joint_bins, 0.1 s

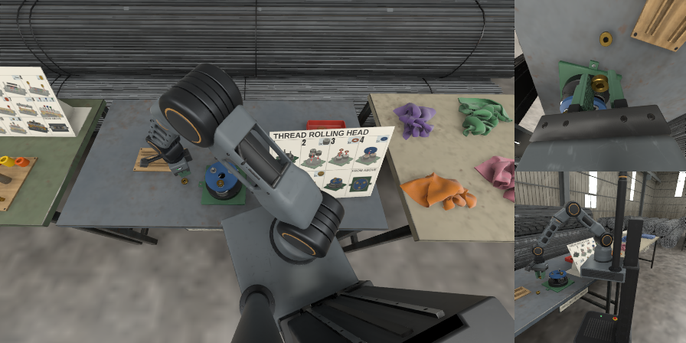R joints -37 42 102 1 36 -59, 430 282 124, 0 1 -100, 100 10 0, 25. Torso joints 572. Base. Head -20 63. Camera 0 145 800, 43 -16 -89, -34 -94 0

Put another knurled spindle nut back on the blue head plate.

136 115 144 130 123 75 0 128 128 128 128 128 128
